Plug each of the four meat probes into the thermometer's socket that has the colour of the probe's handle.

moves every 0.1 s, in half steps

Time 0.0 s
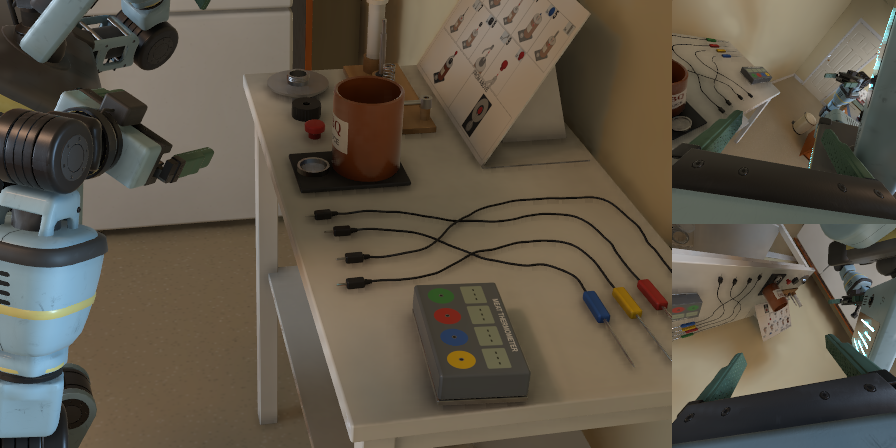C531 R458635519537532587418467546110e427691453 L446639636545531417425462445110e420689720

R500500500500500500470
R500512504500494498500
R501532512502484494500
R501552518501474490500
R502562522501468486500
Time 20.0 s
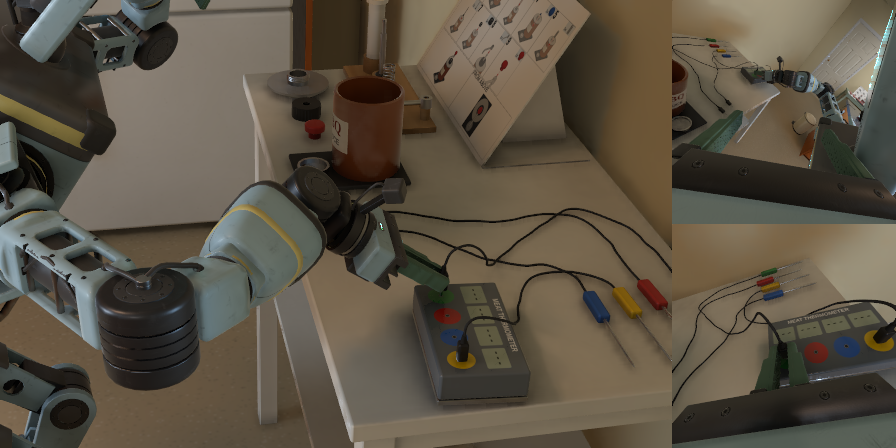C531 R541698542582556511512501401012e460663468 L446639636545531417425462445110e420689720

R500526500
R500528500
R500532498
R500532498498500506500
R500528498
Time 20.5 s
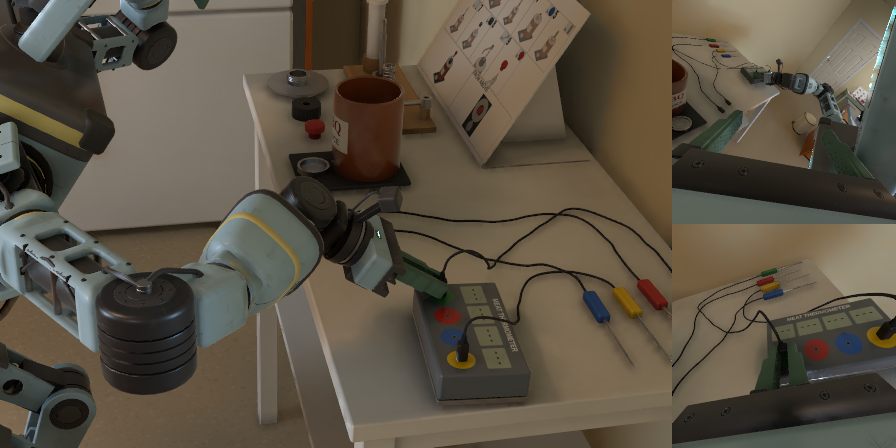C531 R541700542584554511512500401012e460665467 L446639636546531417425462445110e420689720

R500514500e502492504
R500504500
R500500500
R500498500
R500496498
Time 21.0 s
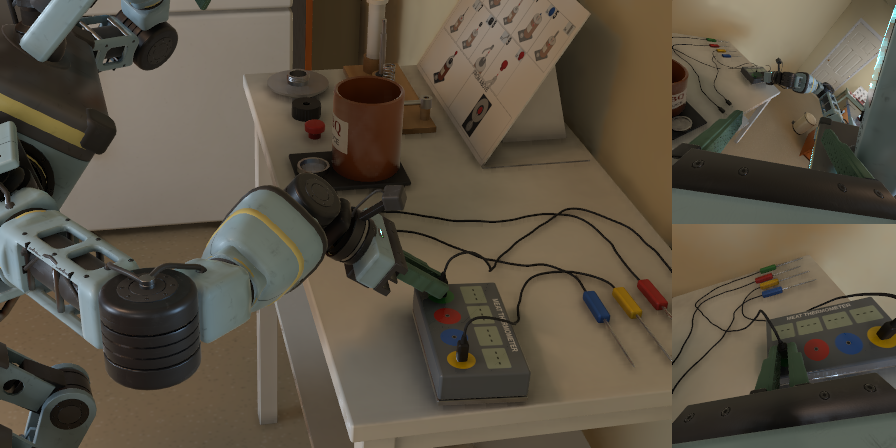C531 R541700542582556510512500401012e460663468 L446639636545531417425462445110e420689720

hold
hold
R498496500500502498518
hold
R498500500500500500500
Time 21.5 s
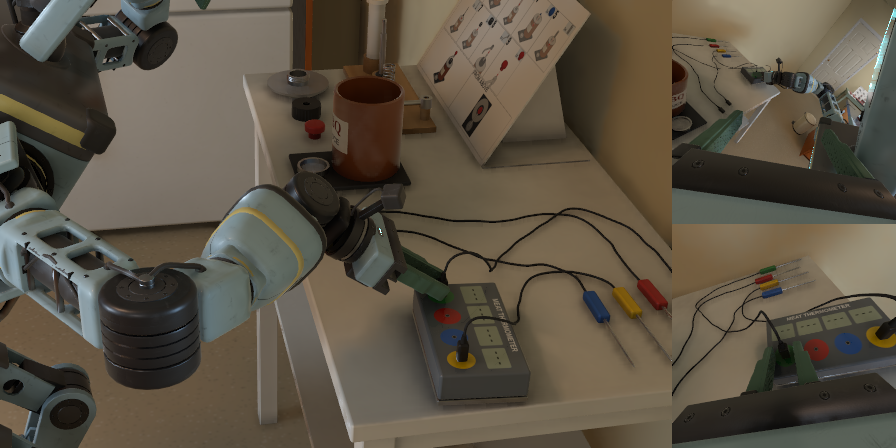C531 R540700542582556510512500401030e460663468 L446638636545531417425462445110e420689720

hold
R492494499498500504500
R476482498499500510500
R464478505497500518500
R459482519496498528500
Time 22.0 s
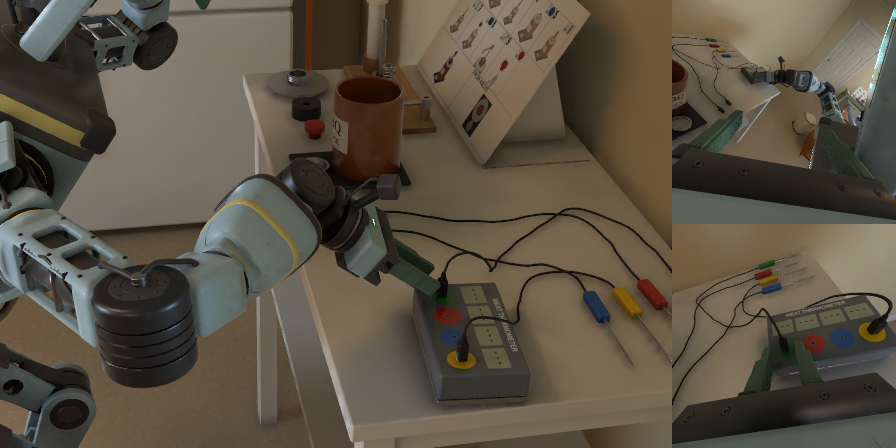C531 R536697542578562509512500401030e459662467 L446639636545531417425462445110e420689720

R462488535497498536500
R467496544495498538500
R471500548495498538500e540462549
R472504550495498538500e540462555
R474504550495500536500
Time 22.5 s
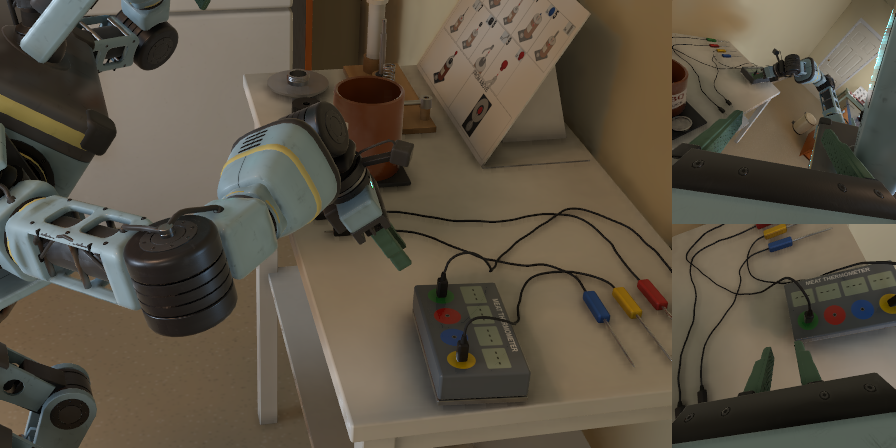C531 R527696553552585506514499401030e468653478 L446639636545531417425462445110e420689720

R476506552495500536500
R478508552495498538500
R478508552495498538500
R478508552495498536500
R478510552495498536500
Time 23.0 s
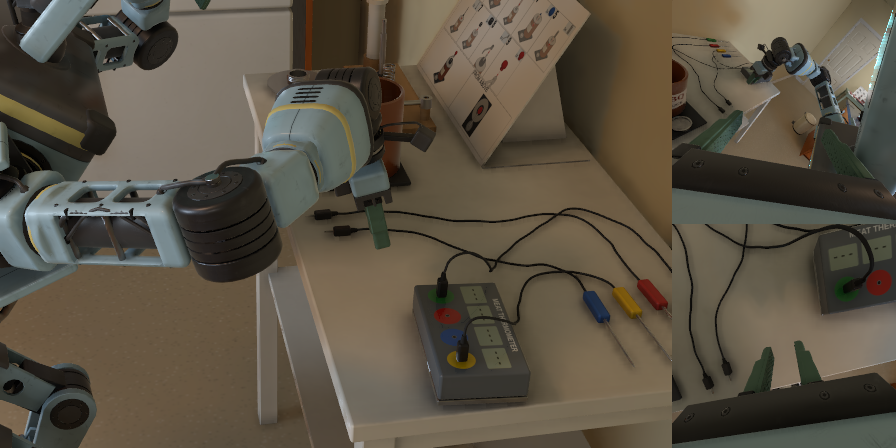C531 R520697567520598501515498401030e478648495 L446639636545531417425462445110e420689720

R480512552495498536500
R480512552495500536500e527500572
R480512552495500536500e523502573
R480512552495498536500
R480514552495498536500
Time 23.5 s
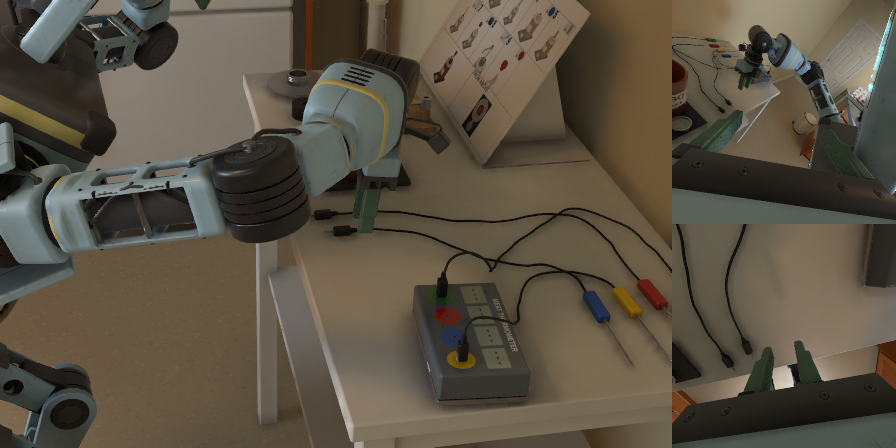C531 R515700581485599496517498401030e486649515 L446639636546531417425462445110e420689720

R480516552497498536500
R482518549497500536500
R481520547495500536500
R483522543494498534500
R486524535494498530500
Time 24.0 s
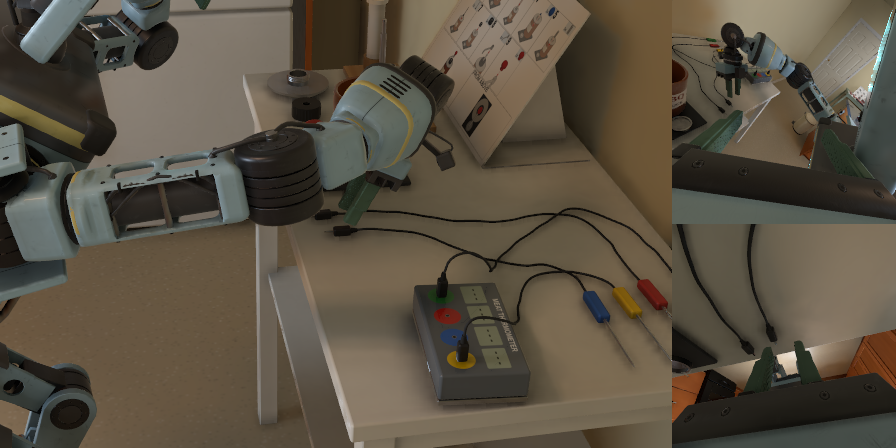C531 R510705594453588491519500402030e489658537 L446639636546531417425462445110e420688720

R492520523498500522500
R495510510499500510500
hold
hold
hold
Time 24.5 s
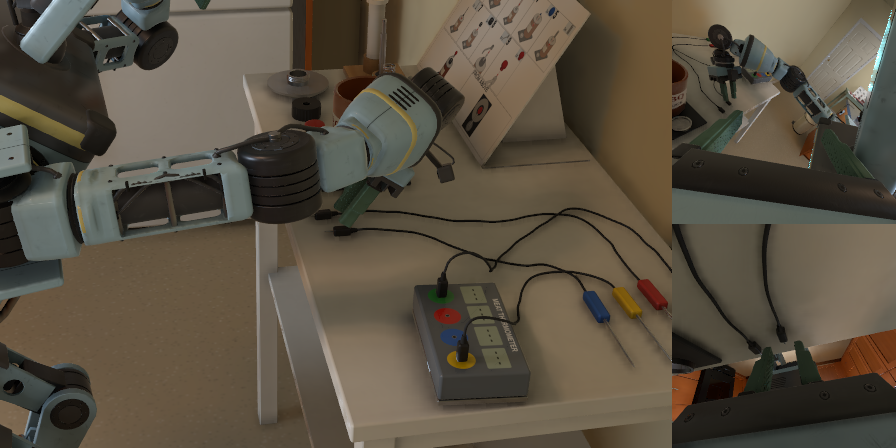C531 R508707597445583489519500402030e489662543 L446639636545531417425462445110e420689720

R504518498
R506534498500498500500
R504534498
R500522500
R500512500
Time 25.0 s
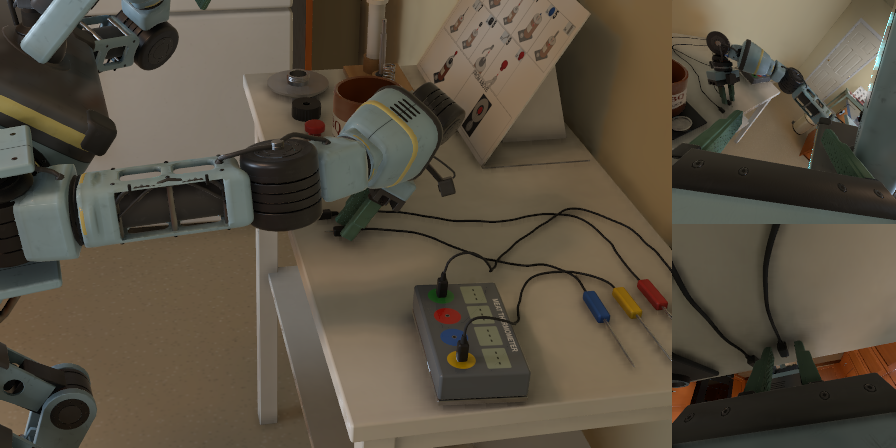C531 R509713597445583489520500402030e489665544 L446639636545531417425462445110e420689720

hold
hold
R500504500
R500504500500500500470
hold
hold
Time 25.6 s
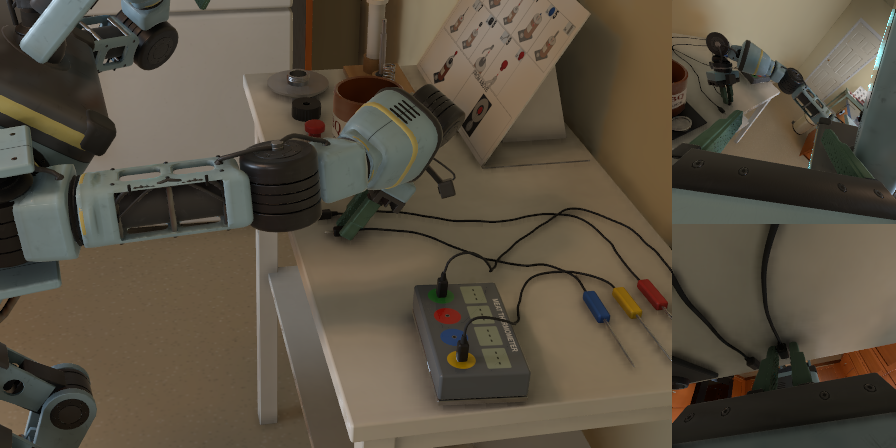C531 R509713597445583489520500402017e489665544 L446639636545531417425462445110e420689720

hold
R500500502500498498500
R502482498502500494500
R505460492503500486500e500460472
R512442475504502476500
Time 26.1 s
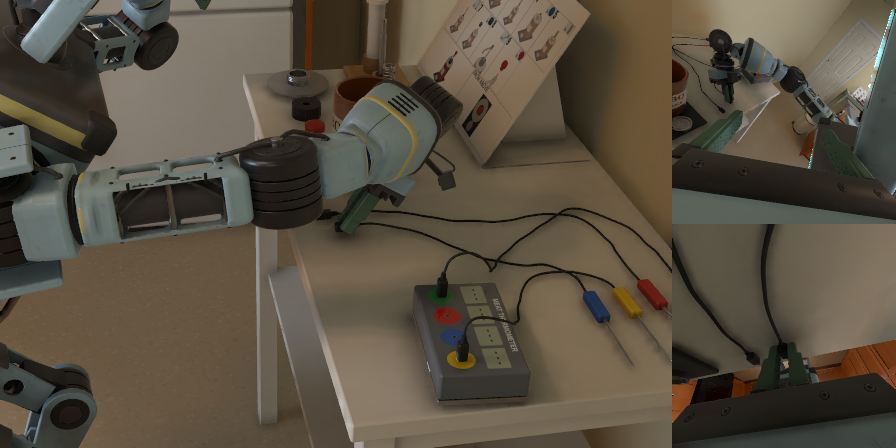C531 R510710596449585489520500402012e489661541 L446639636545531417425462445110e420689720

R519434459506502468500
R528440446507502463500
R532448440505502464500
R531458436505502464500
R531464434505500464500
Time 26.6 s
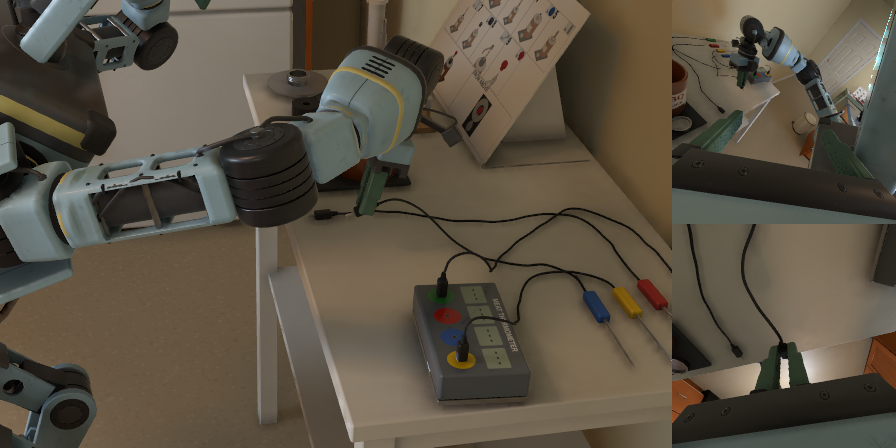C531 R517695582480598495518499402012e486649519 L446639636545531417425462445110e420689720

R533470431505502464500e472476414
R533474429505502462500e468480414
R533478429505502462500e466490416
R531480430505502462500
R531486428505502464500
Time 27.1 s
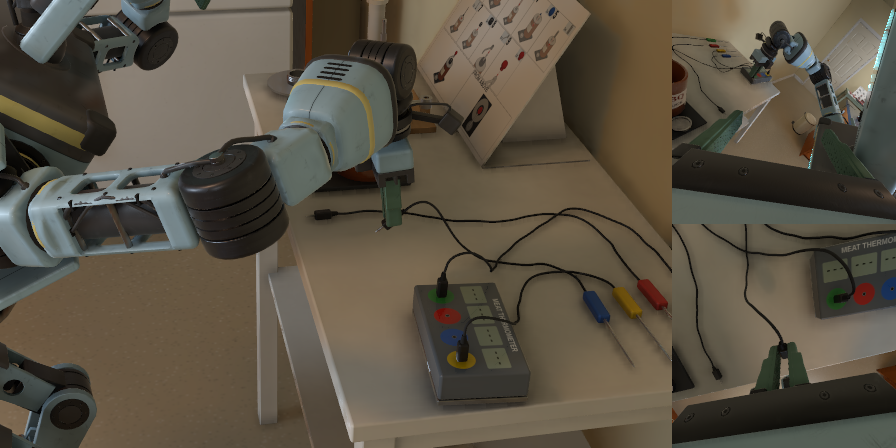C531 R526689563515599501516498401012e478645496 L446639636545531417425462445110e420689720

R531488428505502464500
R531490428505502464500
R531492428505502462500
R529496428505502462500
R529500428503502462500
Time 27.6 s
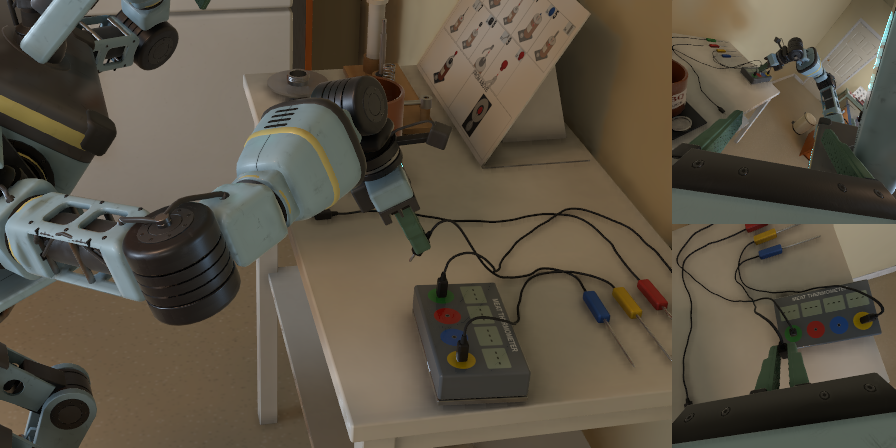C531 R534686544548587506514499401012e466652476 L446639636545531417425462445110e420689720

R529504428503502464500
R529508428505502464500
R529514428505502462500
R525520432505502464500
R518526449504500470500
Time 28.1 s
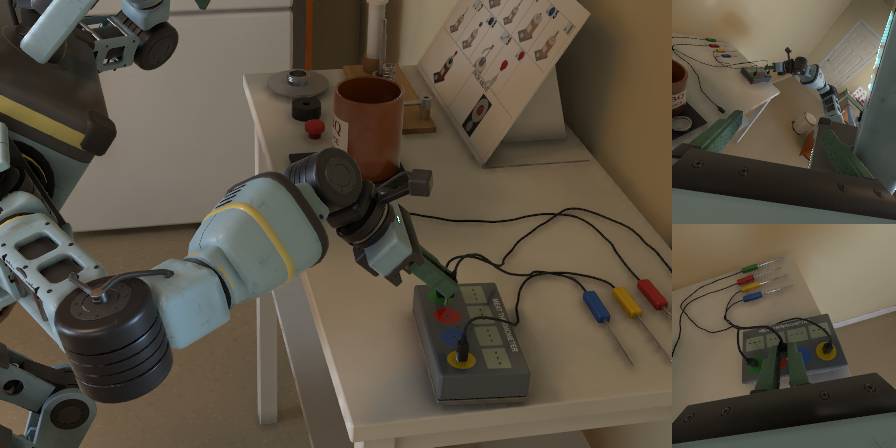C531 R542689525575565509512500401012e451664461 L446639636545531417425462445110e420689720

R512528467502500476500
R505518486
R500506496502500496500
R500500500
hold
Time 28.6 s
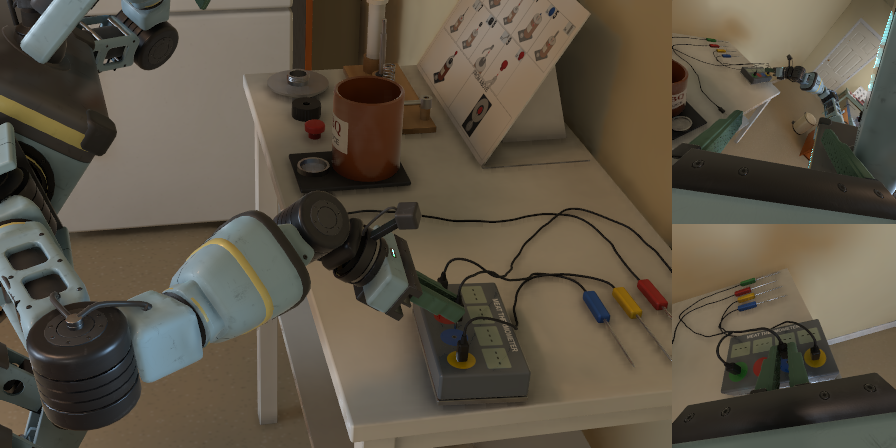C531 R543693520582556510512500401012e446668458 L446639636545531417425462445110e420689720

R500502500
R498510502
R498516502
R500516500
R500514500
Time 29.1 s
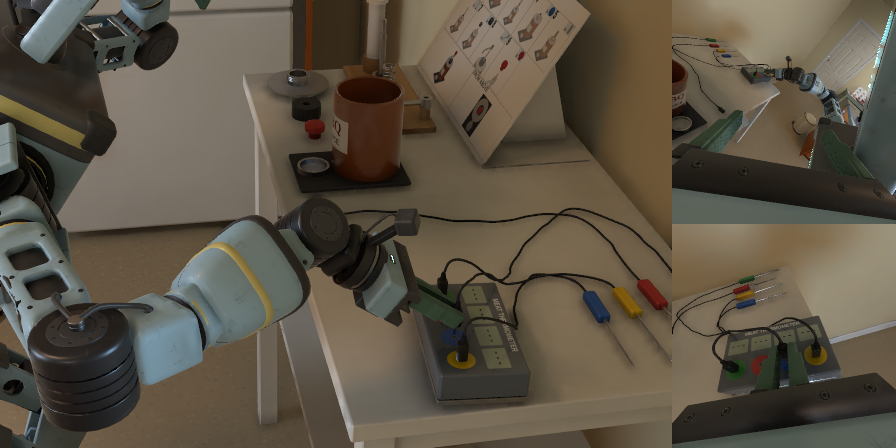C531 R543696521582557510512500401012e446668458 L446639636545531417425462445110e420689720

R500516500
R500518500
R500520500
R500524500
R500526500
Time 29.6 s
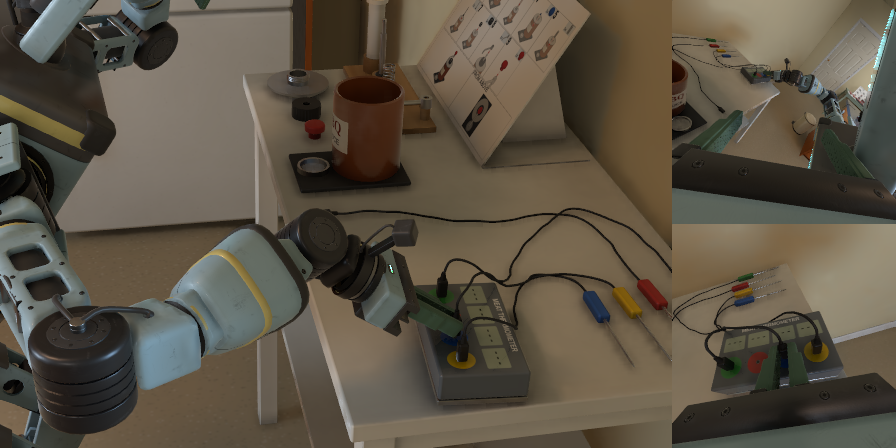C531 R543699521583555510512500401012e445669458 L446638636545531417425462445110e420689720

R500530500
R500524500
R500522498
R500514498
R500504498
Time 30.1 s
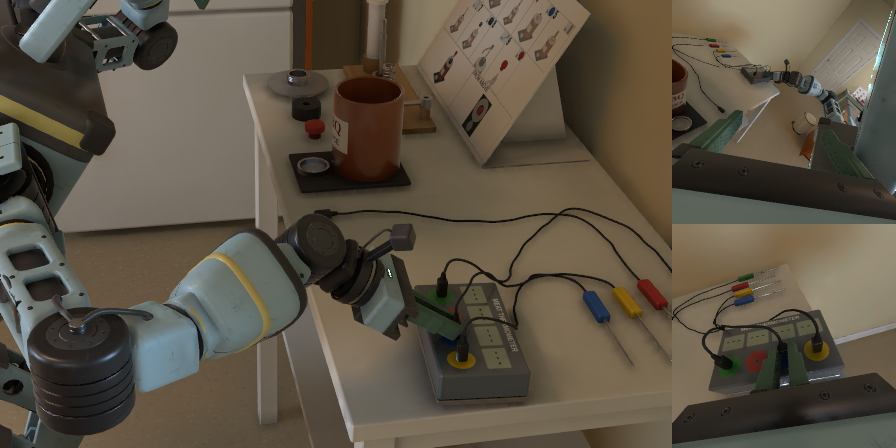C531 R543700521583555510512500401012e445669458 L446639636546531417425462445110e420689720

R500500500
R500498500
hold
hold
R500498500500500500518
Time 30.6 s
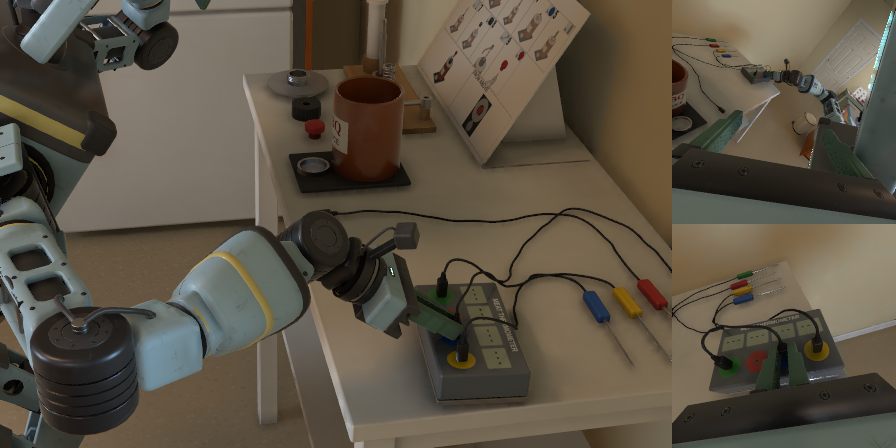C531 R543700521582556510512500401012e446669458 L446639636545531417425462445110e420689720

hold
hold
hold
R490492499498500504500
R472480496499500512500
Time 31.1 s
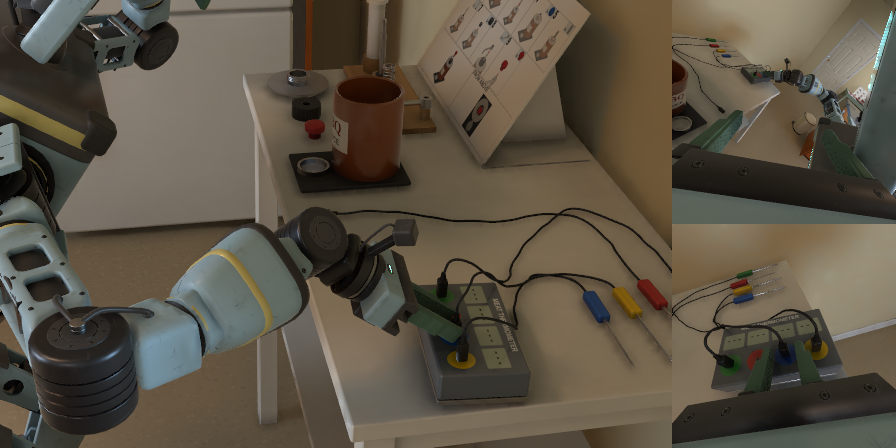C531 R542698521581558510512500401030e445669458 L446639636545531417425462445110e420689720

R459476511497500520500
R453482540496498530500
R455492565493496537500
R459498577493496539500e566456547
R462502581493498539500
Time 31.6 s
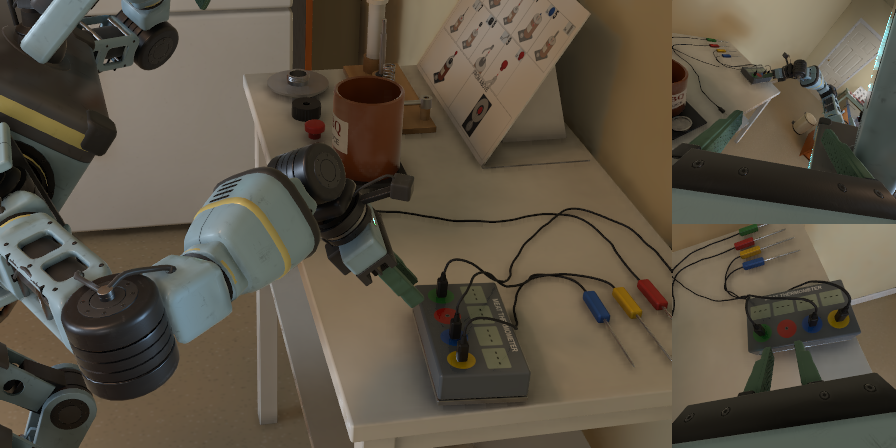C531 R531695532562578508515499401030e454663463 L446639636545531417425462445110e420689720

R464502581493498537500
R466506581495498536500
R470508580495498538500
R470508582493496539500
R470508582493496539500e556474582
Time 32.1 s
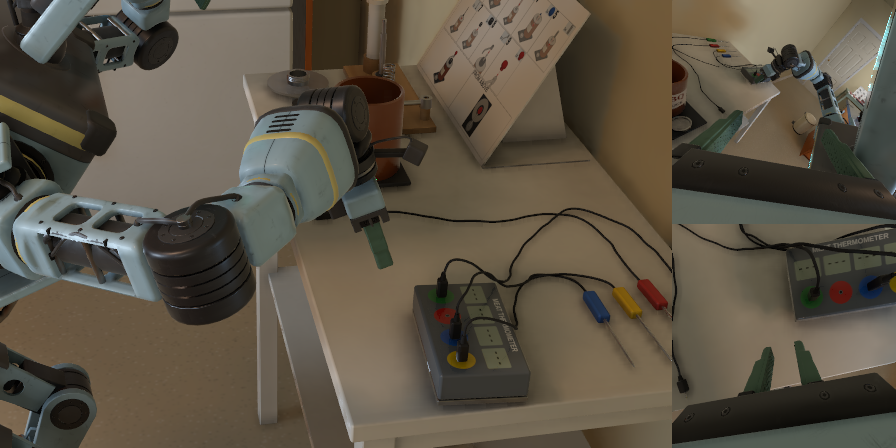C531 R521697556529596502518497402030e471653482 L446639636545531417425462445110e420689720

R470510580495498536500e550476587
R470510580495498536500e544484585
R470510580495496536500e543494591
R472510582495496538500e539500595
R472512580493498537500e533502598
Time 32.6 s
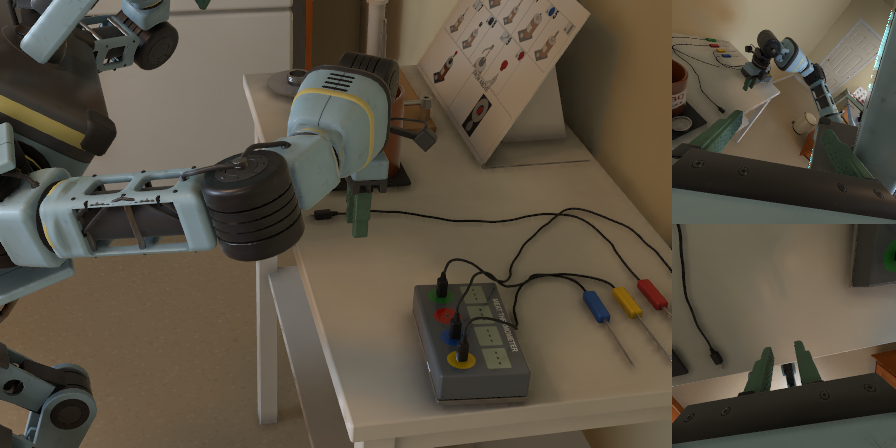C531 R512699577494600496521498402030e483650506 L446639636545531417425462445110e420688720

R472514580493498537500
R472516580495498536500
R472516580495498536500
R472518580493496537500
R474520578493496537500
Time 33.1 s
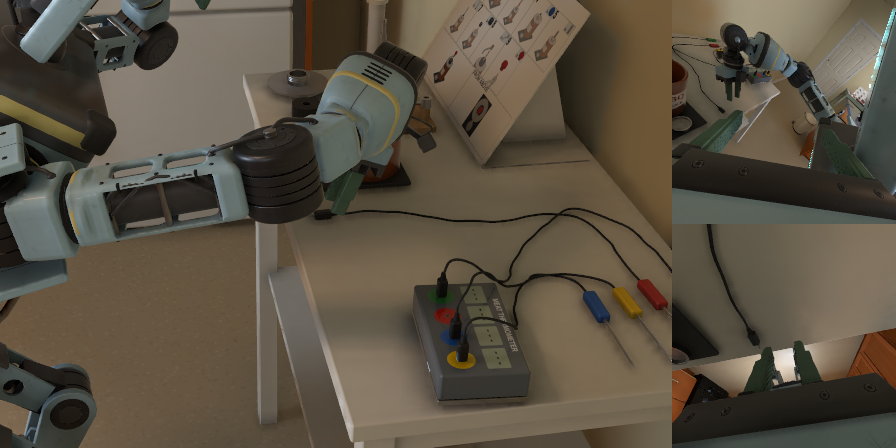C531 R505703599460591489525499403030e489655534 L446639636545531417425462445110e420688720

R477522568494498534500e496532605
R482524551496500526500e490518583
R490518531497500514500e490510551
R495508512500500506500e495502518
Re500502500
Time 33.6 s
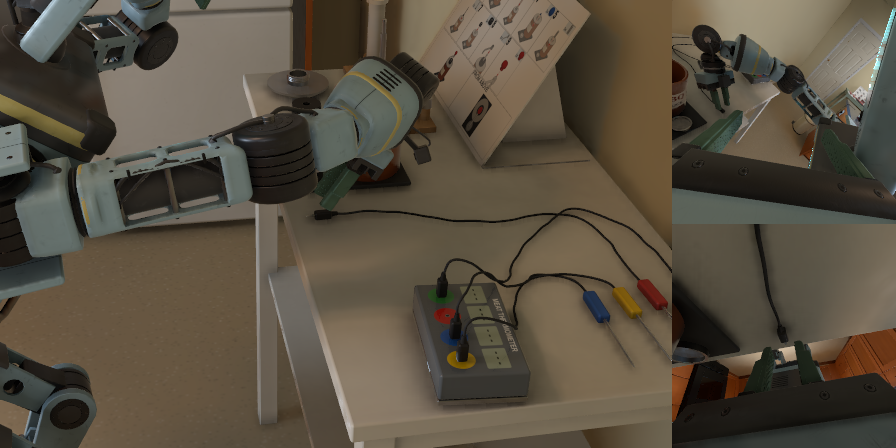C531 R501707609445583486525500403030e487660552 L446639636545531417425462445110e420688720

hold
hold
hold
R504516500500496500500
R506532500500494500500
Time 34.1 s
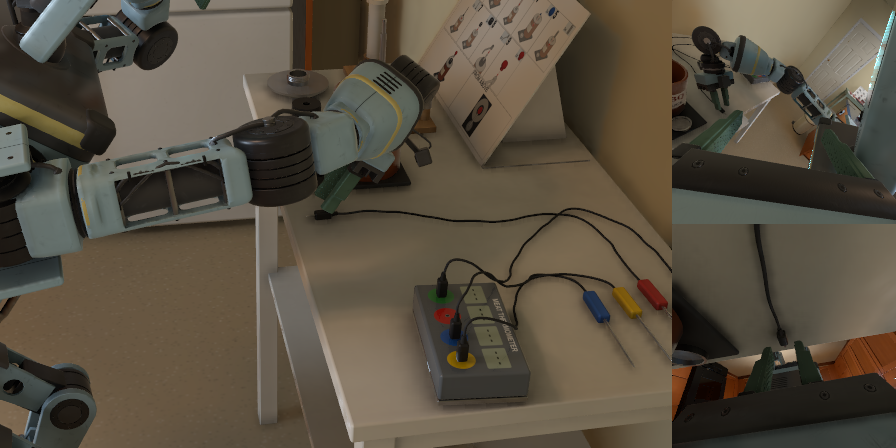C531 R502710608446583485527500404030e487661553 L446639636545531417425462445110e420689720

R504534500
R502524500
hold
hold
hold
R498502500500500500470
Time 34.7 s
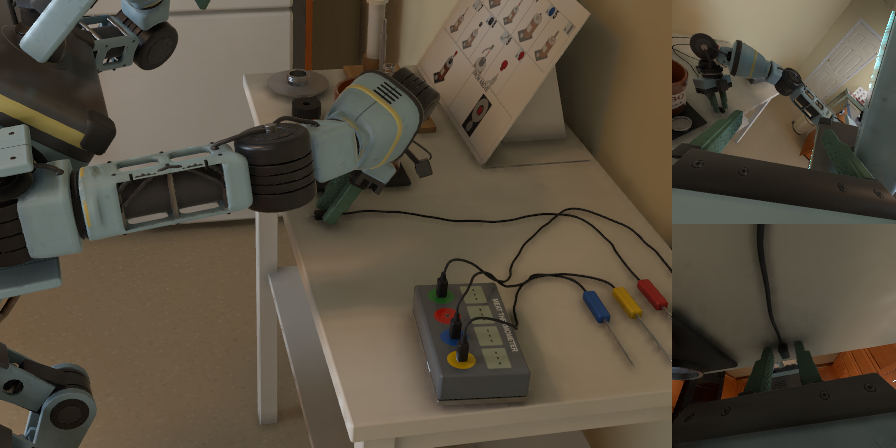C531 R502713608446583485528500404030e487664553 L446639636545531417425462445110e420689720

hold
hold
hold
R500500500
R500480498502500496500
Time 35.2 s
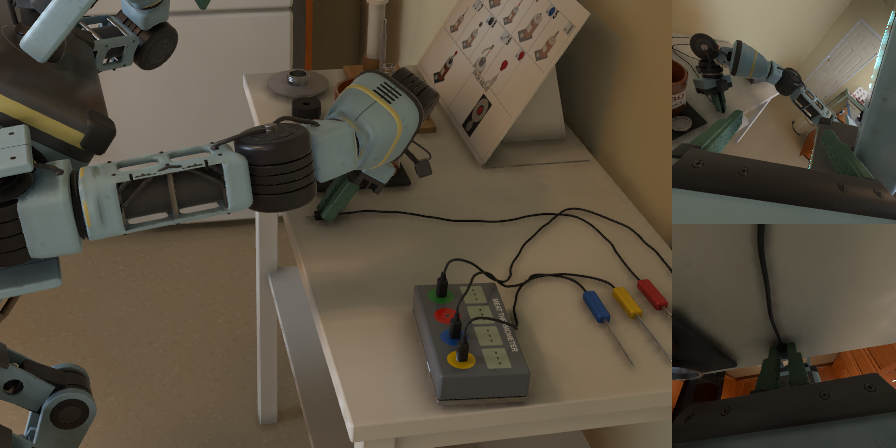C531 R502714608446583485528500404012e487664553 L446639636545531417425462445110e420689720

R504454496503500488500
R509426485506500477500
R516412473508500469500e496422438
R523410458509500463500
R528416448511500463500
